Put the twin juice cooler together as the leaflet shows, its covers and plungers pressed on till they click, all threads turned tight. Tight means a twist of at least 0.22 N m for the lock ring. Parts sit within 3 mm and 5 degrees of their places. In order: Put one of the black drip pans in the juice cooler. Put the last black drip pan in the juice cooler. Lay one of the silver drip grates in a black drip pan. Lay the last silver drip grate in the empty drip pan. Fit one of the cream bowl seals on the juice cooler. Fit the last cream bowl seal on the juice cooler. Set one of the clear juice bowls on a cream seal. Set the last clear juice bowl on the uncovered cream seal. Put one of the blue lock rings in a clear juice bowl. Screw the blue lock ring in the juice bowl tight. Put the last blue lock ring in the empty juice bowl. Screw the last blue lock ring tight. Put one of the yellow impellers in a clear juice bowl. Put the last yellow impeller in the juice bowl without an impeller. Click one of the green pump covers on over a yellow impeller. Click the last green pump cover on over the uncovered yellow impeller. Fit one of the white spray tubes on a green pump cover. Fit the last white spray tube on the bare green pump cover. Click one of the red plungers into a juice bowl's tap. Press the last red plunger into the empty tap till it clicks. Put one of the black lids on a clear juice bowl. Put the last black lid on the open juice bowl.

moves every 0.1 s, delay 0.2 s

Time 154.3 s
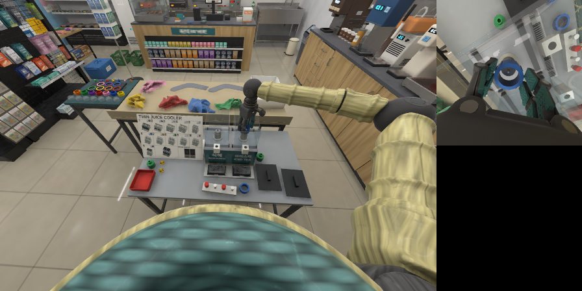C550 R539641406501600500427500432056e636569338 E501550

R500515499
R499517500
R499516500
R499512500500504501500
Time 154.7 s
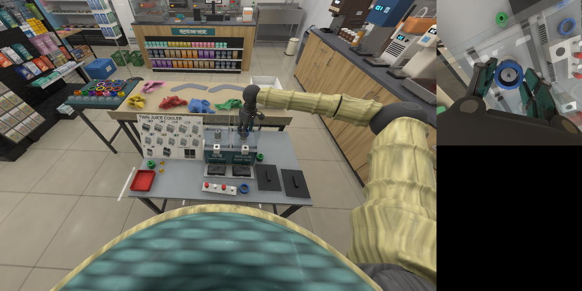C550 R539648406501600500431500428056e636573338 E501550

R499506499500521501500e501506499
R498502499500539500500e500505500
R498501499500548500500
R498501499500550500500
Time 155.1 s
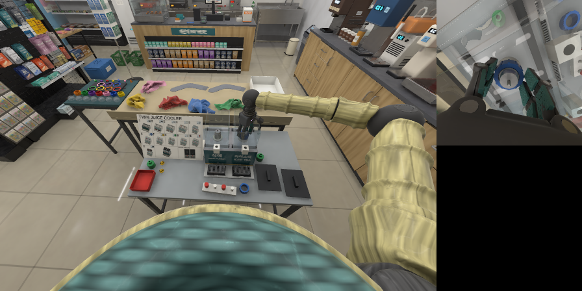C550 R539653406500600500422500438056e636575338 E501550

R498501499500550500500
R498501500500550500500
R498501500500550500500
R498501500500550500500
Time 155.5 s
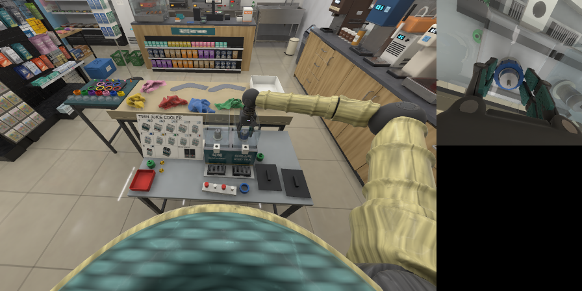C550 R539652406500600500400500506056e636573338 E501550

R498501500500550500500
R499501500500550500500
R499501500500550500500
R499501500500550500500
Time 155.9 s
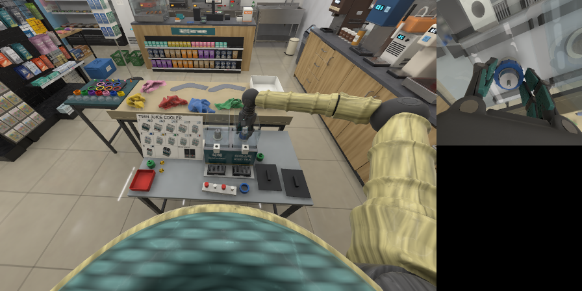C550 R538652406500600500432500573056e635569339 E501550

R499501500500549500500
R499501500500550500500
R499501500500552500500
R499501500500552500500
